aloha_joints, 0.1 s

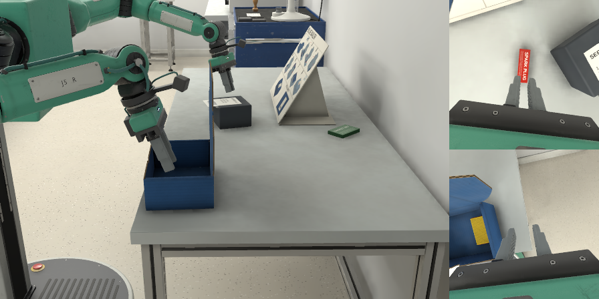R joints 66 84 -63 129 76 -79 45, 480 -400 943, 35 0 -94, 0 -100 0, 30. L joints 101 72 -115 97 94 -58 -5, 604 468 858, 26 -15 -95, -47 -88 1, 14. Torso joints 570. Base. Camera 601 -1358 1349, -1 93 -37, 100 1 -1
[1.769, 1.258, -2.002, 1.690, 1.634, -1.017, -0.086, 0.12, 1.148, 1.470, -1.097, 2.259, 1.319, -1.379, 0.794, 0.28, 0.570, 0.000, 0.000, 0.000]

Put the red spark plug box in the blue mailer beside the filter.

[1.793, 1.255, -2.028, 1.691, 1.639, -1.012, -0.081, 0.12, 1.151, 1.471, -1.096, 2.260, 1.322, -1.382, 0.793, 0.28, 0.569, 0.000, 0.000, 0.000]
